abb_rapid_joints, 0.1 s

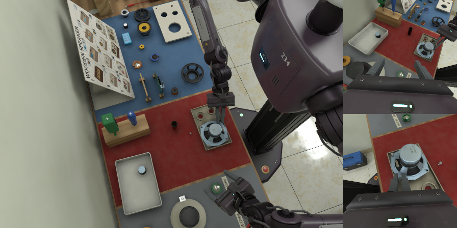R joints 49 52 -125 120 7 -22 -144, 215 -25 33, 15 65 -75, 97 -23 0, 8. L joints -41 59 27 126 -61 6 -143, 350 238 197, 29 -64 -71, -91 -42 0, 84. Torso joints 815. Base. Camera 513 323 1149, -9 -36 -93, -96 29 -3
T_ROB_R: MoveAbsJ [48.9,52.4,-124.6,119.9,7.0,-21.6,-143.9], vmax, fine, tool0;
T_ROB_R: g_MoveTo 8.4;
T_ROB_L: MoveAbsJ [-41.0,58.9,27.3,126.4,-61.2,6.2,-142.9], vmax, fine, tool0;
T_ROB_L: g_MoveTo 83.7;
Set_torso [814.6];
Set_base [0.0,0.0,0.0];

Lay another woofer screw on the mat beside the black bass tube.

T_ROB_R: g_MoveTo 0.0;
Set_base [0.1,0.1,0.0];
